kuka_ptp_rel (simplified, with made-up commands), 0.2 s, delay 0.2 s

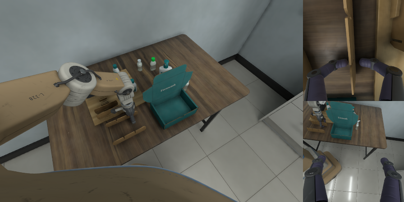R joints 44 130 -60 140 -20 21 168, 271 -392 413, 52 44 -73, 69 -72 6, 126, tips 0 -74 146, 0 74 147. L joints 63 2 -128 37 -46 10 -3, 407 201 0, -2 0 -100, 79 61 -2, 23, tips 0 20 130, 0 -19 130. Torso joints 635. Base. Head 12 57. Camera 82 11 731, 53 11 -84, 20 -98 0

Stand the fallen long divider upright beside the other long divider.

R: PTP_REL {A1 0.05, A2 0.06, A3 -0.12, A4 -0.03, A5 0.04, A6 0.07, A7 -0.09}
L: PTP_REL {A1 3.77, A2 3.39, A3 2.46, A4 8.67, A5 -2.79, A6 -3.20, A7 2.24}
L: GRIP(34.5)
L: SET_thumb({thumb_x 0.0, thumb_y -1.4, thumb_z -1.0})
